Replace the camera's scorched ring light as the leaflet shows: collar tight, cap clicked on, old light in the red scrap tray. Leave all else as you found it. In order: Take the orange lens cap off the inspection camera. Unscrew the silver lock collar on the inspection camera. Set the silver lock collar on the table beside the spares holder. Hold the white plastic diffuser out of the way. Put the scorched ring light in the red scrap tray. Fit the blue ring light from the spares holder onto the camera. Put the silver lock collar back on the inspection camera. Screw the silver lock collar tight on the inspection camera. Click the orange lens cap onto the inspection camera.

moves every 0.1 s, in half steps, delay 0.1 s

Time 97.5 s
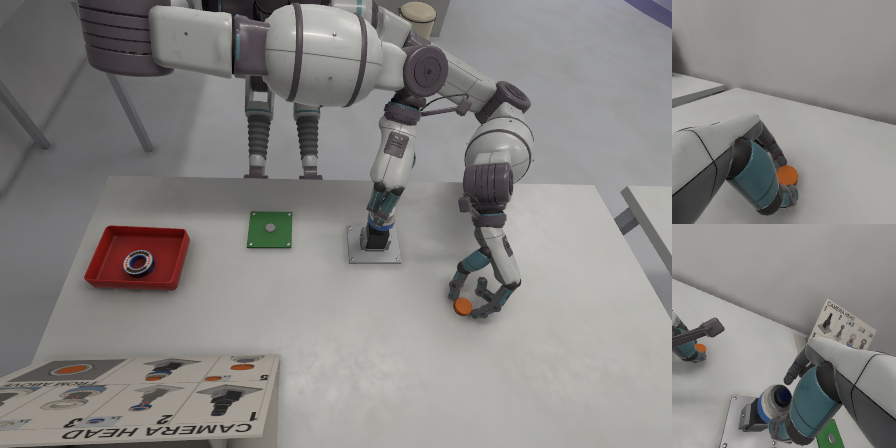C556 R534644361499600497465497406036t521519653i521597655m508554591e431575382 L583677325463584460429503570019t523471653i523417655m509446593e632661468

R500496500 L500500500m500500496
R502484500 L500488500i501510498m500500496
R496472498500498496500 L498470502500502500500t499488497i501511497m500500496
R478462493498496488500 L488442510500506500500t501492499i501508498m500500496
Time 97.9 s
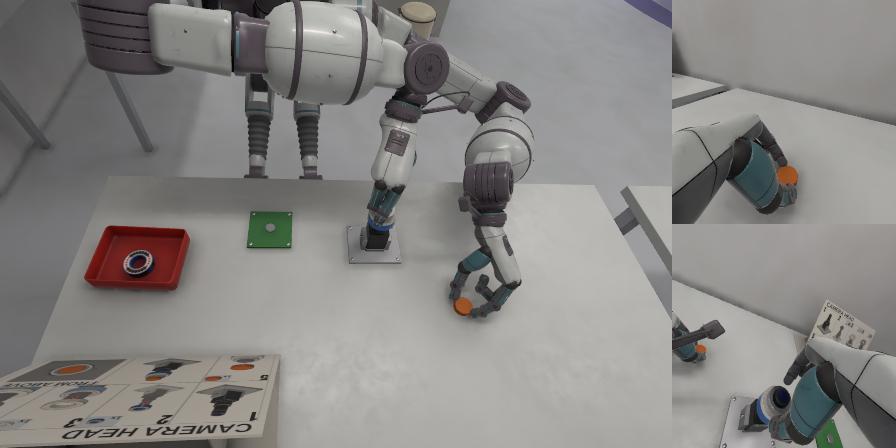C556 R534642361499600497465497406035t521520653i522597655m508554593e430574382 L583674325463584460429503571017t522469653i523418655m509446586e632661467

R454462489495492480500 L471424521500514500500t501495499i501505499m500500496
R435476482493488472500 L453414535500522500500m500500496
R423492480493486466500e352526494 L445414542500528500500t501494499m500499497
R421502478493484464500e342538499 L441414544500532500500t501492498i501507498m500499498e512462502
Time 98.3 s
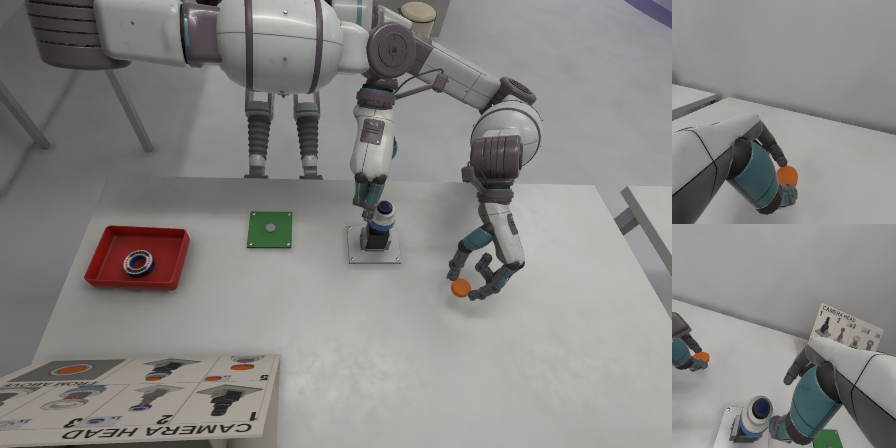C556 R525636358514599493471498404035t521520653i521597655m508554593e415574381 L576660330459584464437503578018t522470653i523418655m509446582e633657467

R423502478493484464500 L439416548500534500500t501491498i501508498m500499498
R425502480493484464500 L438418554500534500500t501490498i501509498m500499498
R425502480493486466500 L438430562502534502500t501489498i501510497
R425502480493486466500 L438444572502534502500t501488498i501511497
